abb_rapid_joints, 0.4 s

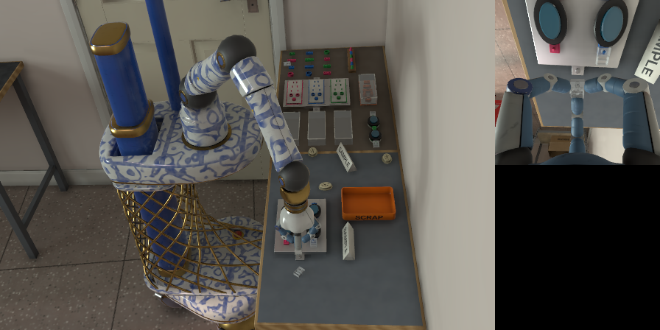R joints 48 41 -6 97 6 41 -29, 360 -389 820, 0 -1 -100, 89 -45 0, 20, tips 0 -19 133, 16 9 132, -15 8 132. Torso joints 500. Base. Camera 451 -1405 2035, -14 73 -67, 99 10 -11
MoveAbsJ [47.7,41.3,-6.2,97.4,5.6,41.4,-29.5], vmax, fine, tool0;
g_MoveTo 20.1;
Set_thumb [0.0,-18.7,132.6];
Set_index [16.2,9.2,132.3];
Set_middle [-14.7,8.1,131.5];
Set_torso [499.6];
Set_base [0.0,0.0,0.0];

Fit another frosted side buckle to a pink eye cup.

MoveAbsJ [48.4,37.1,-6.8,108.1,6.6,35.5,-28.8], vmax, fine, tool0;
g_MoveTo 5.5;
Set_thumb [0.0,-14.7,130.6];
Set_index [12.1,5.4,130.1];
Set_middle [-12.1,7.1,130.6];
Set_base [-0.1,0.1,0.0];
